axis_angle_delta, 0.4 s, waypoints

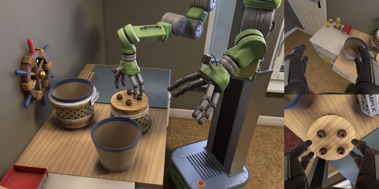R 594 58 1000, 0 -1 -100, 38 -92 0, 101, tips 19 -58 146, 18 59 147, -18 58 147, -18 -58 147. L 560 471 1176, 79 0 -62, 0 -100 0, 126, tips 18 74 147, 18 -74 147, -18 -74 147, -18 74 147. Base. Camera 933 1034 1613, -32 -79 -53, -93 37 2

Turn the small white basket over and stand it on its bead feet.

right position: 0.0 0.0 -3.8; rotation: 0.32 -0.37 -0.87 0.3; gripper: 8.5; thumb: 0.0 0.2 0.0; index: 0.0 -0.4 0.0; middle: 0.0 -0.4 0.0; ring: 0.0 0.4 0.0
left position: 0.1 0.0 0.0
base: 0.0 0.0 0.0
